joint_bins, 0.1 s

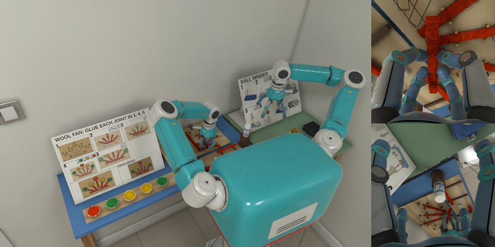R joints 112 81 -82 119 118 -92 -51, 378 -273 1019, -1 0 -100, -37 93 0, 126, tips 0 -73 123, 72 0 123, 0 72 123, -72 0 123. L joints 111 32 -100 97 -71 65 95, 431 34 850, 1 0 -100, 96 27 1, 21, tips 0 17 123, 18 0 123, 0 -18 123, -17 0 123. Torso joints 337. Base. Camera -418 555 1834, 69 -32 -65, -41 -91 2

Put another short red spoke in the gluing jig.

128 128 128 128 128 128 128 255 128 128 128 128 128 128 128 128 128 128 128 128 122 136 129 125 126 131 94 11 128 128 128 128 128 128 128 128 128 128 128 128 128 128 128 128
